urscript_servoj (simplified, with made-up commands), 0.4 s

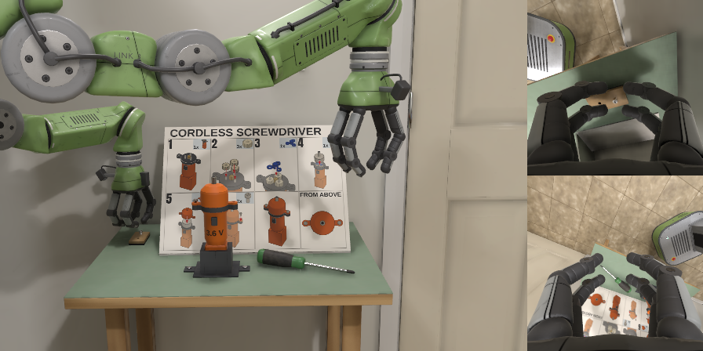R joints 30 19 55 41 117 152 -65, 532 -459 251, 0 0 -100, -88 48 0, 33, tips 18 -24 147, 18 24 147, -18 24 147, -18 -24 147. L joints -5 17 19 55 144 112 -17, 567 156 30, 0 -1 -100, 97 26 0, 19, tips 19 17 131, 18 -18 131, -18 -18 131, -18 18 131. Torso joints 756. Base. Camera -253 -808 418, 80 56 -21, 57 -82 -1
right: servoj([0.5258, 0.3239, 0.9627, 0.7116, 2.0379, 2.6467, -1.1333])
right: rq_move(189)
right: set_thumb([0.018, -0.024, 0.147])
right: set_index([0.018, 0.024, 0.147])
right: set_middle([-0.018, 0.024, 0.147])
right: set_ring([-0.018, -0.024, 0.147])
left: servoj([-0.0816, 0.3033, 0.3367, 0.9649, 2.5100, 1.9559, -0.2930])
left: rq_move(217)
left: set_thumb([0.019, 0.017, 0.131])
left: set_index([0.018, -0.018, 0.131])
left: set_middle([-0.018, -0.018, 0.131])
left: set_ring([-0.018, 0.018, 0.131])
set_torso([0.756])
set_base([0.000, 0.000, 0.0000])

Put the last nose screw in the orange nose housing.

right: servoj([0.5255, 0.3249, 0.9618, 0.7107, 2.0378, 2.6465, -1.1329])
left: servoj([-0.0797, 0.3096, 0.3279, 0.9591, 2.5176, 1.9359, -0.2918])
left: set_index([0.018, -0.017, 0.130])
left: set_middle([-0.018, -0.017, 0.131])
left: set_ring([-0.018, 0.017, 0.131])
set_base([0.000, 0.000, -0.0003])
